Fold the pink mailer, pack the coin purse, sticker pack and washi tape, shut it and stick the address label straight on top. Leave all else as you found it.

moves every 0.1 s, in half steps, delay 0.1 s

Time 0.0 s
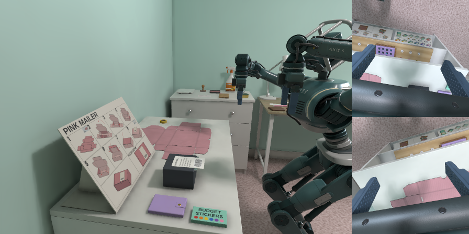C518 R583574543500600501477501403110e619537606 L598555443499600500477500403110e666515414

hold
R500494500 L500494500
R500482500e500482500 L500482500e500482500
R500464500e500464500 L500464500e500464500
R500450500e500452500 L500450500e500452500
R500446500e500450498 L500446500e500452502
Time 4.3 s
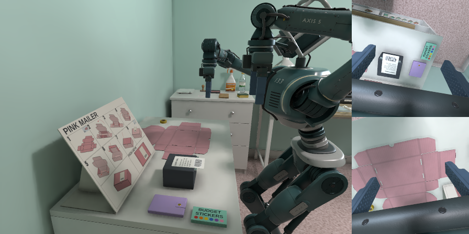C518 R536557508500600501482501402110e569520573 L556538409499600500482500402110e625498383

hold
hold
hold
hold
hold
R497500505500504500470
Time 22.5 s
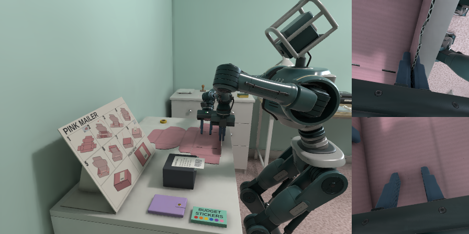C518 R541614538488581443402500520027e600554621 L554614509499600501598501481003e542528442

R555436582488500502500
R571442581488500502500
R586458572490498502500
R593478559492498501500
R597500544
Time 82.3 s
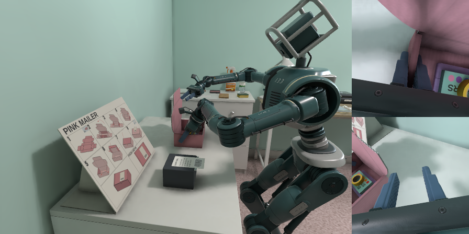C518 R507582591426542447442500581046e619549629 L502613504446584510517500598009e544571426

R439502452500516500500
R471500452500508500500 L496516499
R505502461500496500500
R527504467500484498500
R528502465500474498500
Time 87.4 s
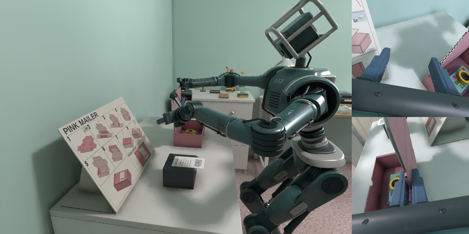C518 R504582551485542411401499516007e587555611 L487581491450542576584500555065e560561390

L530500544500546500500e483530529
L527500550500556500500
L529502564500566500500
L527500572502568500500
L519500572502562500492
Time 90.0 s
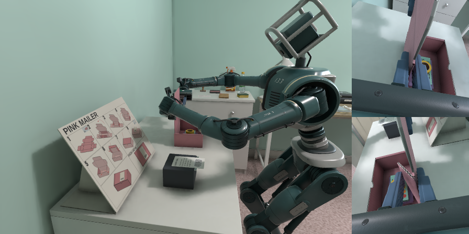C518 R505581552485542411401499516022e587554612 L497581517514542590599500484008e545569419

R514458579509504503500
R514440567519506507526
R512414545539512514500
R511394529556518521500 L502500500500500502500
R511388516565522523500 L508500499502500510500
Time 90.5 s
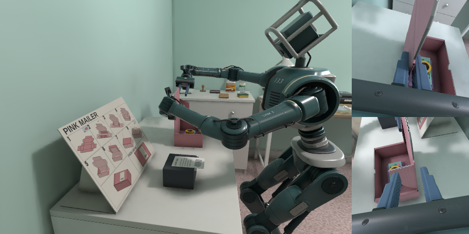C518 R508563567474561426404486522042e596541618 L497581517514542590599500485008e545569419

R508400511567524525500e535404500 L514500498503500518500
R501436496565524525500e525414490 L520502497504500526500
R494472477565522523500 L524502496505500530500
R482492440567522523500 L520504497504500526500
R472498407565522523500 L513504496505500519500
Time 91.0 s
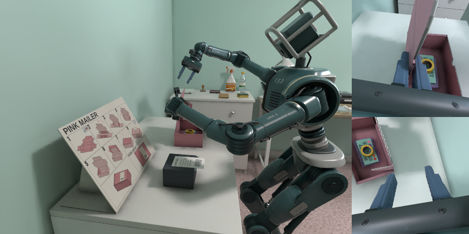C518 R507549563447582478415451522048e599519613 L502581517505541591597521485008e549572412

R471504389556520521500
R475510393544516517500
R482522406524510510500
R489530425
R495522458
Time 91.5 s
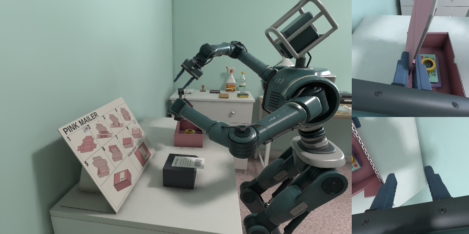C518 R502552538437577511424436512048e584507590 L503582516503540591596525486008e550572410

hold
hold
L502500500
hold
R502504500500498500500 L502500500500500502500
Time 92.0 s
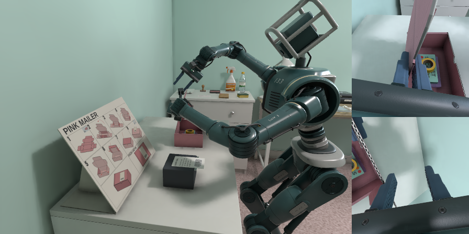C518 R501553536437577511424436513048e583507589 L503582516503541591596525486008e550572410

R508510499500494500500
R516518497500490500500
R528518497500492500500e513498516 L502502500501500504500
R538522495e515494514 L504502499501500506500
R542526497 L504502499501500508500
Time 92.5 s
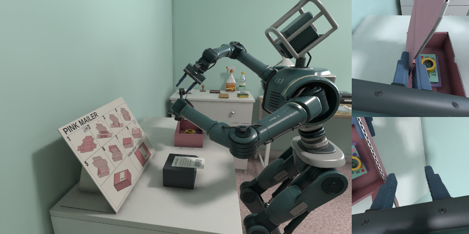C518 R507557535436576507424435509047e585507592 L504582516502540592595528485008e550573409

R540532497 L504502499501500508500
R532536498 L502500500501500506500
R526540500 L502500500501500504500
R518546501 L502500500501498504500
R513550502 L504502499501498508500
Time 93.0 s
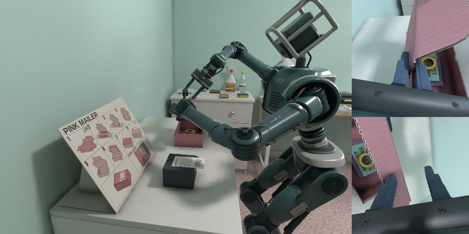C518 R515564534436576507424435509048e586508595 L505582516500540592593534485008e551574408

R510552500502500500500 L508504499502500514500
R512556500502500500491 L514506498503500518500
R520564499 L520508497504502526500
R526568500e488518500 L524512498503502532500
R526568500e486518498 L528518497505502540500
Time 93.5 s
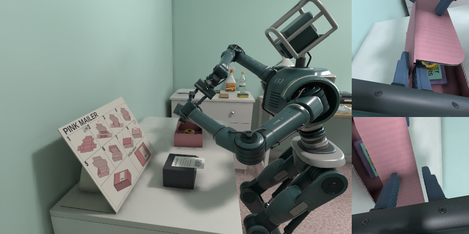C518 R520578534436577507424436508038e584513595 L509584515492537593584552487008e555576403

R524566498500500500500e483522497 L528520497506500544500
R518564499e481526495 L528522497508500545500
R514560500 L526524498508502543500
R510554500 L524526498506502544500e525520481
R506550501 L522526498505502542500e524522486
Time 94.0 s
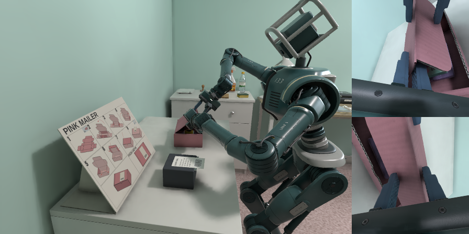C518 R525592533436576507424435508040e580518595 L515591515478526594556582490008e562581397

R502546502 L518524501505502538500e523524490
R500540502 L514520502505502532500e519524495
R498528500 L511510502503502518500e512516498
R496516501500502498503 Le504508501
R496508501
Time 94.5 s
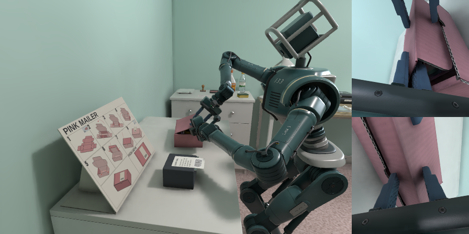C518 R526598533436576507424435508044e577522594 L517596514473519594536593492008e566585395

hold
R496506501500500500497
L505496503502502500500
R496506501500500500496
R498506500500500498490
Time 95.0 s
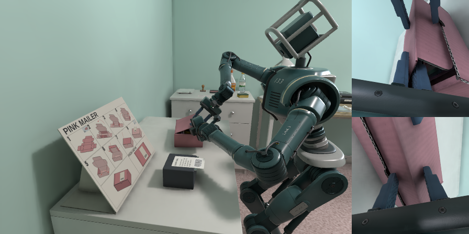C518 R526598533435576507424435508041e577522594 L517596514472519594535593492007e566585395

R498506500 L503496504
R500506500498502498504
hold
hold
hold
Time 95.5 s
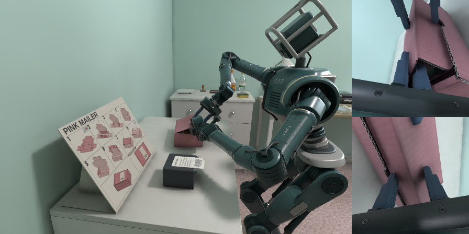C518 R526598533436576507424435508043e577522594 L517596514473519594535593491007e566585395

L502498502502502498513
hold
L502500502
hold
L504500489
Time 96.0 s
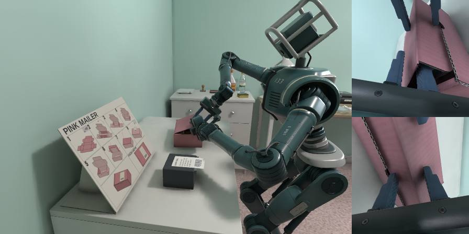C518 R526599533436576507424435508043e577522594 L518595514474519595536593492021e566586396

L510498466
L513490445
L517480436
L516460440
L512438453
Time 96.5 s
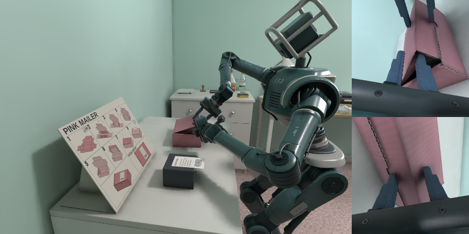C518 R526599533436576507424435509042e577522594 L522591502474519595536593492020e574582385

R502502502500496490512 L513430459
R509502503500490474500 L523436457
R514502502497488462512 L524456463
R518504499497492458500 L515480481
R518510497497498460500
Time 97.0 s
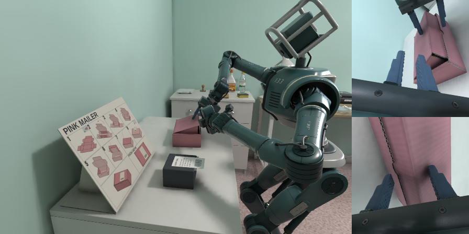C518 R529599534455589503411455504059e579521596 L526578493474519595536593492020e580572377

R516520497498500464500
R514526498497500470500e488512492
R510526498498500478500
R508524499500500486500
R506522501501500492500
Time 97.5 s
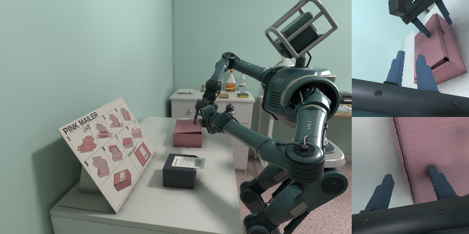C518 R531605533477597501403477505059e577523594 L526578493474519595536593492020e580573377

R504518501499500496500
R502514502500500498500
R500508500
hold
R497490507497500496472
R491462516494500491500
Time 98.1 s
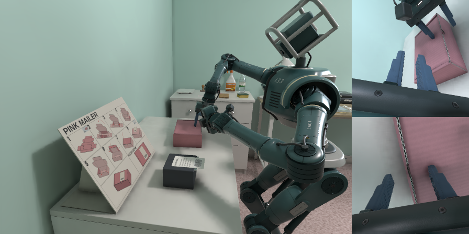C518 R532607533478598501403478505059e576525594 L526578493474519595536593492020e580573377

R478436534490498488500
R467428554485498484500 L500498500
R449438578485498482500
R432452597485498482500
R428466602485498484500
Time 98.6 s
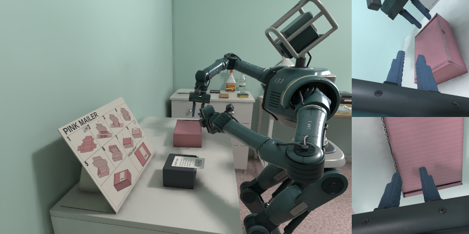C518 R523592547491599490400492505031e582526603 L526578493474519595536593492020e580573377

R435482594488498488500
R455492567493498493500
R477498532
hold
hold
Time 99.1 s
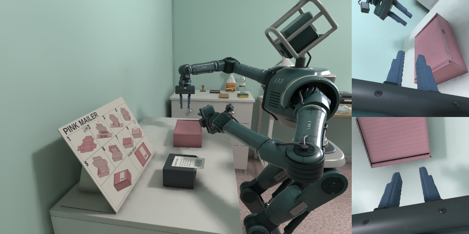C518 R511588564499598482400500504031e581530603 L526578493474519595536593492020e580573377

hold
R500496500e499486496 L500496500
R500484500e499478496 L500484500e500480498
R500468500e500466498 L500468500e500464498
R500456500e500458500 L500454500e500454498
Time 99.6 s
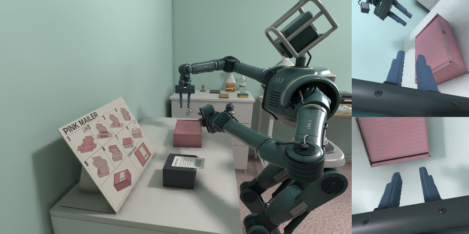C518 R511586564499598483400499504031e581526602 L526576493474519595536593492020e579569377

R500444500e500452498 L500444500e498450498
R500452500e500458498 L500452500e500456500
R500458500e500460500 L500460500e500460500
R500462500e500460500 L500460500e500460500
R500460500e500460500 L500460500e500460500
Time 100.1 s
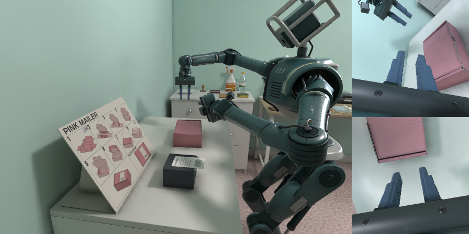C518 R511574564499598483400499504031e581515602 L526563493474519595536593492020e579557377

R500462500e498462500 L502462500e502462500
R500468500e498462500 L500468500e502462502
R500480500e498470500 L500480502e502472502
hold
hold
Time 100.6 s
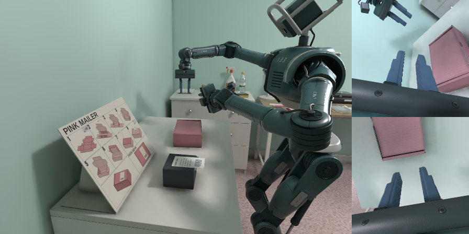C518 R511566564499598483400499504031e581507602 L526555493474519595536593492020e579550377

hold
hold
hold
R500502500 L493516485503488504506
R500506500500502500500 L489534471505476507500
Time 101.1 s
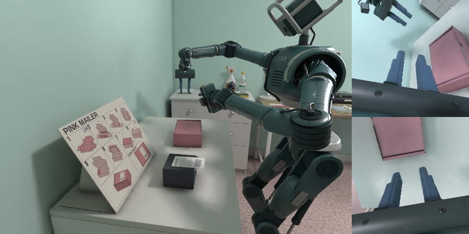C518 R511566564499598483400499504031e581507602 L526556493473518595536593492021e580549376

R502508500 L488544464508472509500
R500508500 L490540467510472508500e515470483
R500514500 L490546451508466509500e515454479
R500522500 L488556419502452512500
R502528500 L494562394496446513500
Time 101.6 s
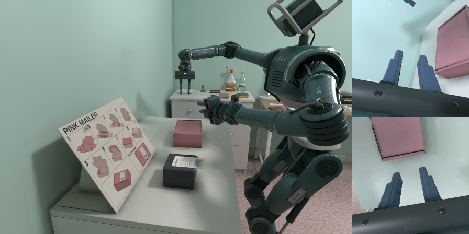C518 R511569564499598483400500505031e581509603 L523567482447509584528596507026e587542371

R504530499500502500500 L500558384492444512500
R502530500 L508546385490446512500
R502530500500502500500 L516540384488448510500
R502530500 L524530382485450509500
R502530500500502498500 L530524381483452509500
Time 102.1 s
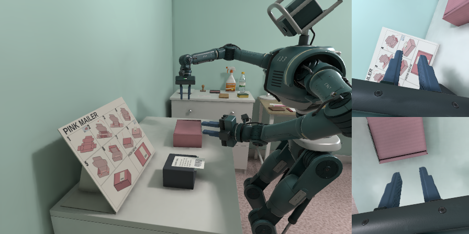C518 R512577563498598483400500506031e580512603 L525580452413508549514599509026e598535366

R500528500 L534516391481456507500
R500528500500502500500 L537512398483460507500
R502530500 L524530429489472504500
R502530502500502500500 L505564469494486503500
R500526500 L489582496
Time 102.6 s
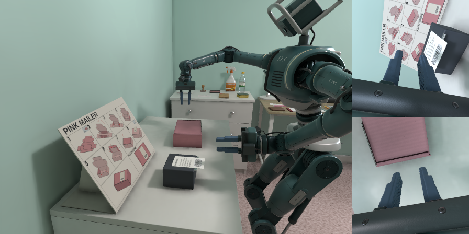C518 R513584563499599483400500508031e580516604 L533587428402507518507600498026e600534365

R500520500 L489578504
R502512500 L493554505
hold
L498504500
hold
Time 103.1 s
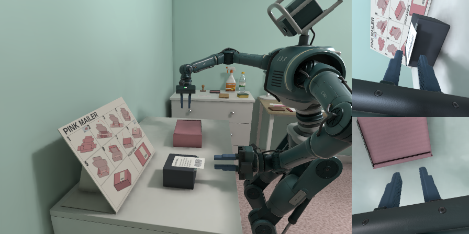C518 R513588563499598483400500508031e579517604 L532601428402506517506600498026e597544368

hold
hold
L480500503
L459502507
L447504509
L449504511
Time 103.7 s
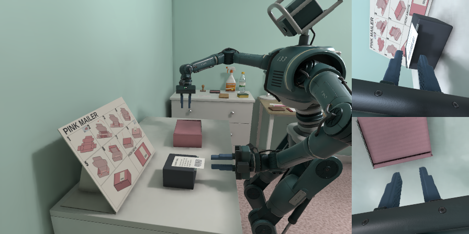C518 R513588563499598483400500508031e579517604 L526601429402507517506600498026e595545369

L463502506
L478500504500500500474
L492500501
hold
hold
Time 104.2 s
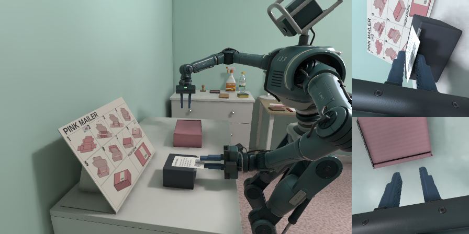C518 R513588563499598483400500508031e579517604 L519601430402506517506600498010e594547370

L500500500
L500500500
L502498500
L516484497
L530462495
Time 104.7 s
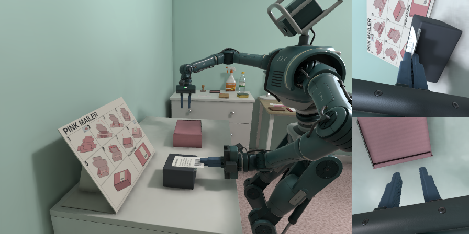C518 R513588563499598483400500508031e579517604 L519600430402506517506600498000e594546369

L528432495
R500500500 L505410503504498497500
L461416533523482490500
L430440567541466481500e438558531
L429468595542468474500
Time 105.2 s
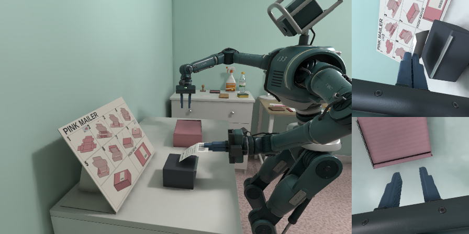C518 R513588563499598483400500508031e579517604 L518583434401510510511599510000e592542369

L446486609534478474500
L461498616524488476500
L469500623517496479500
L479500627513500482500
L492500629509502482500e418532612
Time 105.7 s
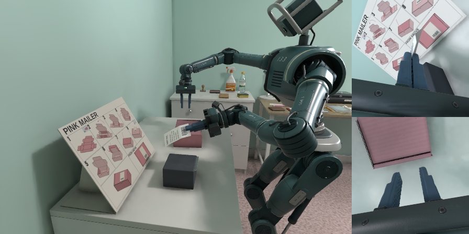C518 R513588563499599483400500508031e579517604 L506580463405530500528589536000e569563392

L504500629504508485500e416498610
L510498628496512489500e414466610
L512500628490514490500e422456613
L514500627488514492500e431444619
L516502625484514493500e442434624
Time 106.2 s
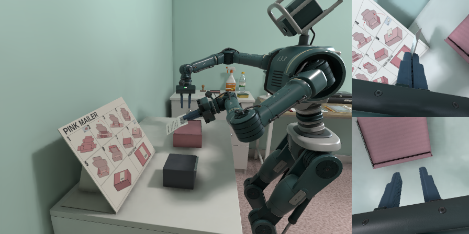C518 R513588563499599483400500508031e579517604 L507580497409541506541586532000e548556422

L519500623481514497500e453420630
L531502620472516501500e470412643
L544504614465516506500e489410650
L545506596467514508500e507424635
L538504568475510506500e518444604
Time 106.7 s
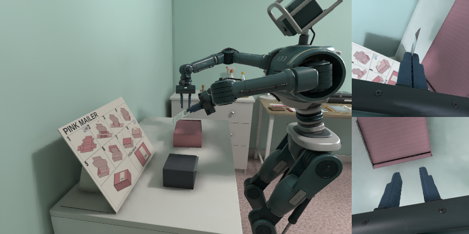C518 R513588564499599483400500508031e579517604 L514580528409542508542591505000e542535458

L523502537e514468558
L508500513496502501500
hold
hold
R494500466504500499500 L506514501
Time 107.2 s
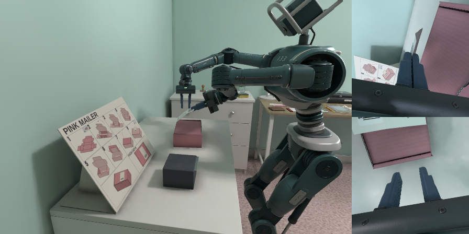C518 R513588563499598483400500508031e579517604 L518581534409540507540592496000e544531466

R490502431508500501500 L513530502
R486508405512500500500 L516544501
R486512405514500500500e454490425 L518550501
R490518419514500498500e458494424 L520554501
R491522437514500500500 L520554499
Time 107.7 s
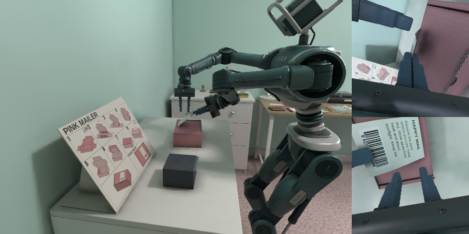C518 R510590545499600492400500508031e569515588 L521590535409540507540592496000e545538469

R494534463512500500500 L516544499
R497542482508500499500 L510534500
R499550496504500499500 L506520501
R500550500
R500544500
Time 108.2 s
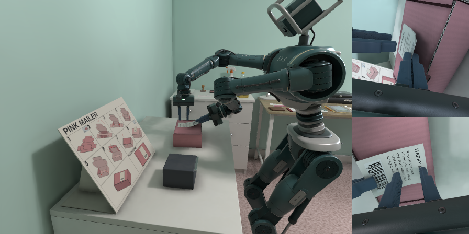C518 R509600538500600500400500508031e565520580 L524599535409540507540592496000e547543471

R500532498 L500498500500500500511
R500518500
hold
L502500500
L502500500
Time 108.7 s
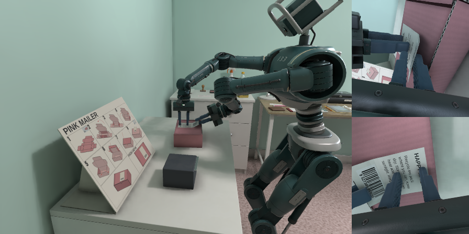C518 R509604538499600500400499508030e565522579 L524599535409540507540592496011e547543471

L512494500
L526486498
L540480497
R502508502 L548476496
R504498501 L536474498
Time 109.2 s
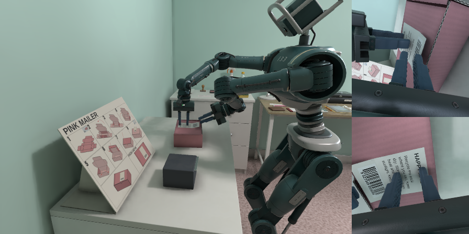C518 R509604538499600500400499508030e565522579 L531596534409540507540592496011e548542472

R512486500 L520476499
R538480497 L506486499
R562484495
R562498497
R548512498 L500500500
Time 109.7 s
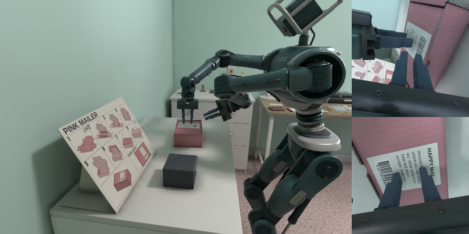C518 R518601537500600500400500508031e568517586 L535592534409540507540592496011e547541473

R524522498
R510524498
R502516500
hold
hold
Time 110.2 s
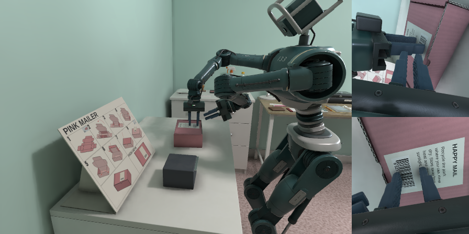C518 R522605537499600500400499508030e568518587 L535592534409540507540592496011e547541473

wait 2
R498480500e502484500
R496452503500500498510e507470505
R492432514492500499500e519468525
R493432530484500501500 L500494500500500498519
R490436557480500501500 L498470500500500488500
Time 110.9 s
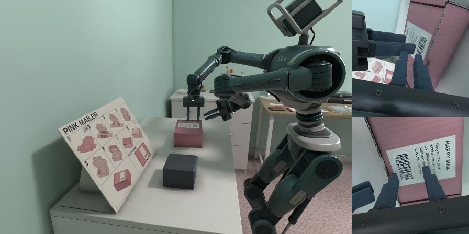C518 R521595538500600496400500508040e572513592 L535592534409540507540592496012e547540473

R490442581480500501500 L496444501499500480500e485436486
R490454607480500501500 L494434499498500476500e485410486
R491464623480500501500 L496440501498500478500
R492480619484500501500 L498464500e499446496
R495490598488500500500
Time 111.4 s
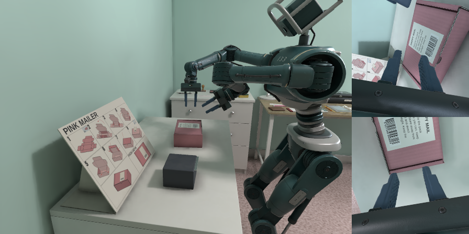C518 R519582563498597478400500508040e586514610 L534578534417555507555583496030e544524469

R498498557494500501500
hold
hold
hold
hold
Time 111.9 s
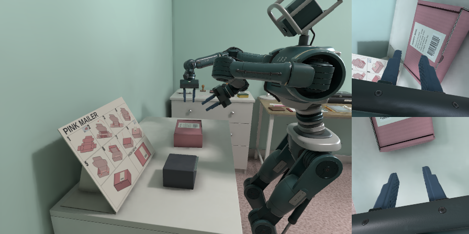C518 R518582573498597474400500508040e589516613 L534578534417555507555583496030e545523469

hold
hold
hold
hold
hold
